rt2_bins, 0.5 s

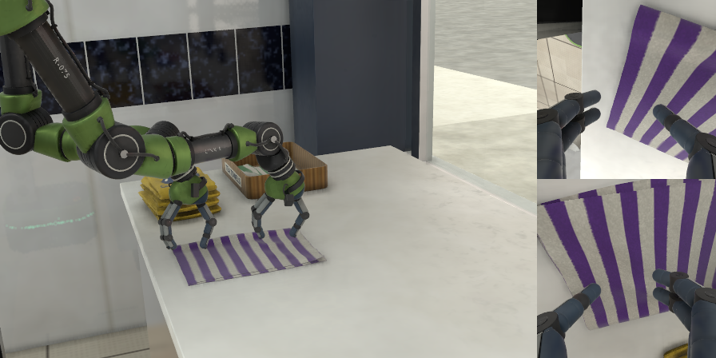R 583 -25 51, -16 15 -98, -98 7 17, 60, tips 0 -39 145, 12 38 147, -12 38 146. L 377 -3 49, -17 -31 -94, 95 19 -23, 61, tips 0 40 145, 12 -38 147, -12 -38 147. Base. Camera 169 -1430 644, 26 92 -30, 96 -29 -5

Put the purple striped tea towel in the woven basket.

0 109 98 127 121 116 137 133 128 128 128 128 128 128 128 128 128 171 155 125 148 114 114 133 128 127 128 128 128 128 128 128 128 128 128 128
